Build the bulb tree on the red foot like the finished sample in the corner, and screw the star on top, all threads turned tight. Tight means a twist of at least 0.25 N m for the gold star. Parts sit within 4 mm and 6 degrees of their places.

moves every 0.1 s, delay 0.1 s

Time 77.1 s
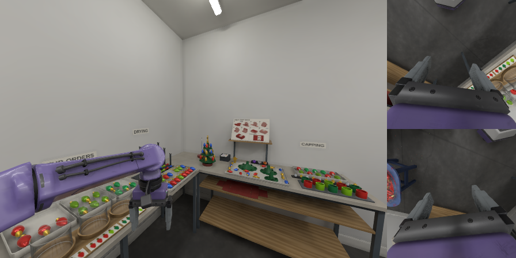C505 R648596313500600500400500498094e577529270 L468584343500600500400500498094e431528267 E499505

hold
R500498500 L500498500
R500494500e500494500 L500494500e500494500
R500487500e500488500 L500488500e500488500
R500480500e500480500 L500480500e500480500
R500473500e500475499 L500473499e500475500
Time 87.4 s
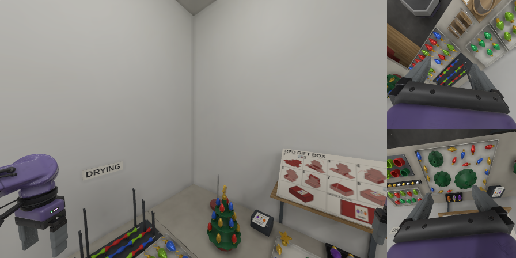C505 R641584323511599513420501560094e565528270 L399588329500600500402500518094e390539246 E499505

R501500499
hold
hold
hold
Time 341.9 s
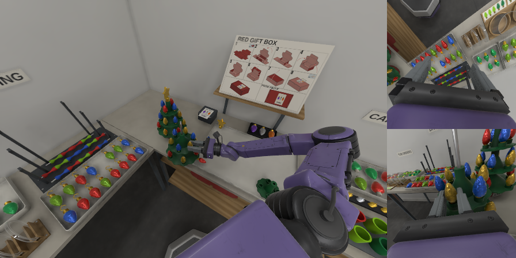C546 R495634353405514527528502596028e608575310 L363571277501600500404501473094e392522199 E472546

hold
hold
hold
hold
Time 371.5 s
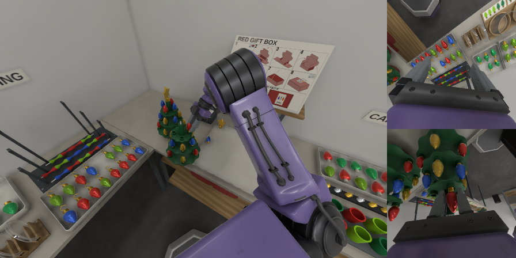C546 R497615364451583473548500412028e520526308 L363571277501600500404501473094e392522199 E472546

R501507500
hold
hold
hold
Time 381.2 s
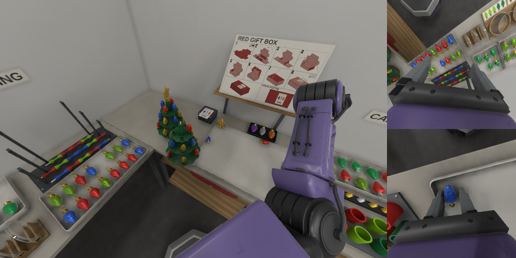C546 R615672292500600500417500556031e584545323 L363571277501600500404500473094e392522199 E472546

R500500499500500501495
R500500500500500500500
R500500501500500500495
hold
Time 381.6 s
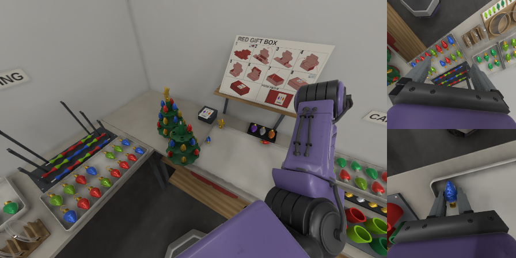C546 R615672292500600500417500556028e584546323 L363571277501600500404501473094e392522199 E472546

hold
hold
R500491499
R500480500
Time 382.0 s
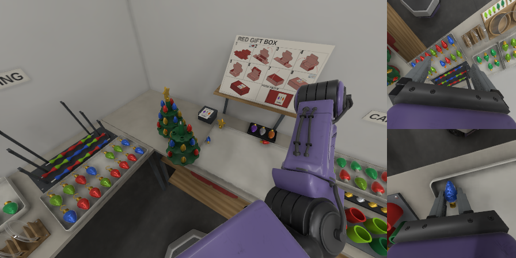C546 R615672293500600500417500556028e584545323 L363571277501600500404501473094e392522199 E472546

R498459502500499501500
R496442506501497503500e457464498
R491429513501494507500e447460495
R484425522502490512500e444461491
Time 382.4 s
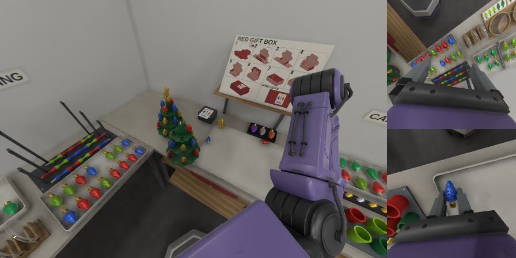C546 R614657294498600501416498553028e573536322 L363571277500600500404500473094e392522199 E472546

R474430529501485518500e449465487
R463438531501481522500e457469484
R451448526499477525500e464474482
R441456520497475526500e469477482
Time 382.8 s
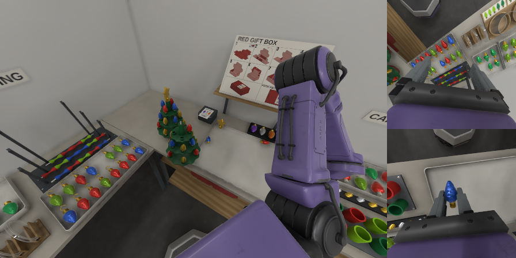C546 R607639302482598501410483541028e561528320 L363571277500600500404500473094e392522199 E472546

R434463512495474527500e473480482
R432467506493473527500e477483484
R433471500491471527500e479486485
R435474495490470526500e481490487
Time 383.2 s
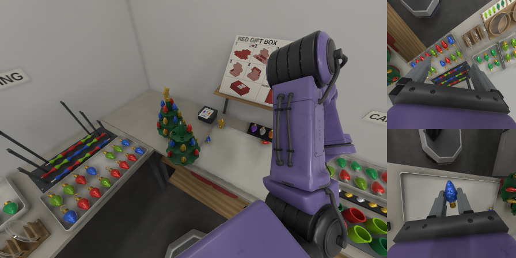C546 R585627306455588485411457515028e550520313 L363571277500600500404500473094e392522199 E472546

R440477489487468524500e481493490
R445479484486467522500e480496493
R453481480484465519500
R461483478483464516500
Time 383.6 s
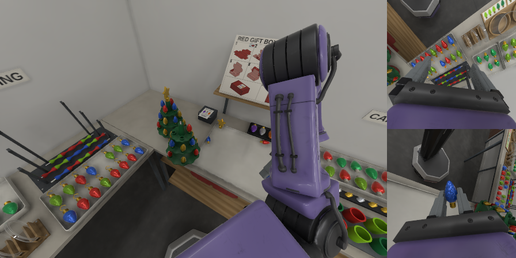C546 R568620302446572457422438494028e543518310 L363571277500600500404500473094e392522199 E472546

R469484477482463513500
R476485478482462511500e470507498
R484486481483461508500e466509498
R491488484484460505500e462511496
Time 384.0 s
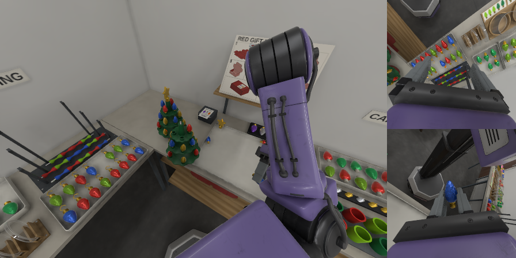C546 R560616296458557430435427480028e538519310 L363571277500600500404500473094e392522199 E472546

R497489489485460502500e461512493
R502490494486459499500e462511490
R506491499488459497500e471505487
R509491504489459495500e482499486
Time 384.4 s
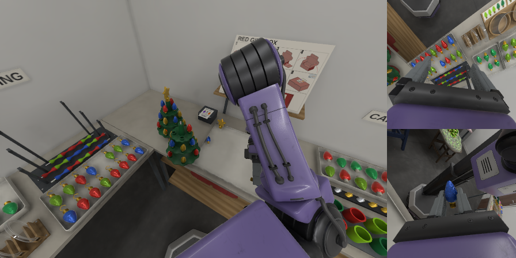C546 R559612293497542409450421465028e523523307 L363571277500600500404500473094e392522199 E472546

R510492511492459494500e494492487
R511493519495458493500e497491487
R510494526498458492500e499490488
R508495530500458491500e500492489
